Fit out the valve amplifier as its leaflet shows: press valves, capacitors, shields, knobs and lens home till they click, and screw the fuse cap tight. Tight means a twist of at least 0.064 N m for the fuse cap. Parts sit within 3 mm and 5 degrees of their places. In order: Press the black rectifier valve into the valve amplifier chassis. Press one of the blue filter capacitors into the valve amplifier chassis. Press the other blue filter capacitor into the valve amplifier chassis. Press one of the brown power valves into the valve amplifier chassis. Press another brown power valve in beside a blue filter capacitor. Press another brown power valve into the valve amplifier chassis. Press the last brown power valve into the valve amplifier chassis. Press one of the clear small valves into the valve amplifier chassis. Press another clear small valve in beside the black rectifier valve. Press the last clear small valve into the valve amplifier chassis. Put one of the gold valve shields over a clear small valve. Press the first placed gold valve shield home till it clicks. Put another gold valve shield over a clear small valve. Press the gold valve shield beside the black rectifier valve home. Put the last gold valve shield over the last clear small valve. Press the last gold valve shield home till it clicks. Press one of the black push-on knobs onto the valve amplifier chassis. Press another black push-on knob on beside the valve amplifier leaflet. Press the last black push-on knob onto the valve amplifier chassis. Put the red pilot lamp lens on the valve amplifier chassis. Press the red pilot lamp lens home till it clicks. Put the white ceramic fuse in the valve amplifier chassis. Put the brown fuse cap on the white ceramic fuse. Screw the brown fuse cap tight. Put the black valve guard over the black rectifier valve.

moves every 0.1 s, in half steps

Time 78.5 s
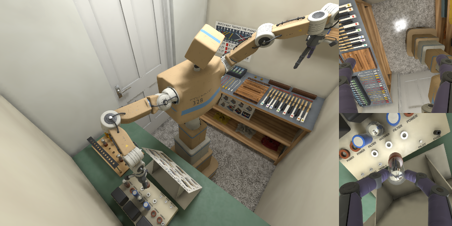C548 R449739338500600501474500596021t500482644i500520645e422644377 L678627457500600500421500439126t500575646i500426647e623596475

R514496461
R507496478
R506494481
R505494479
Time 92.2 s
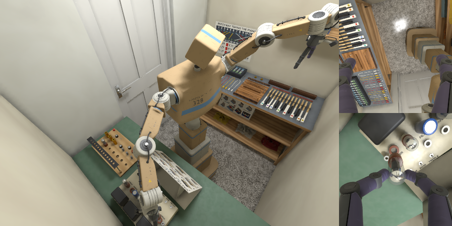C548 R467747299500600501491499600021t500483645i500520646e461656350 L678627457500600500421500439126t500575646i500426647e622595475

R495560496
R497540499
R499522503
R500508504
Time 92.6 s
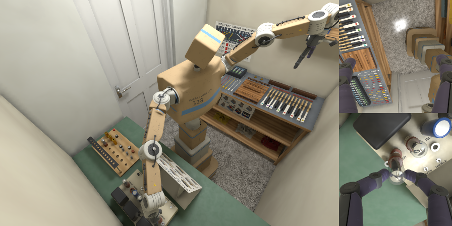C548 R466755298500600500491500600021t500483645i500520646e467664349 L678627457500600500421500439126t500575646i500426647e622595476

R500500504498500501500
hold
hold
R497510508503502501500
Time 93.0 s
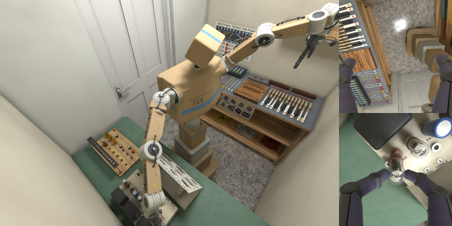C548 R466755298500600500492500600021t500483645i500520646e467664349 L678627457500600500421500439126t500575646i500426647e622595475

R497518508505500502500
R500520504
R502516504
R500516504500500500500
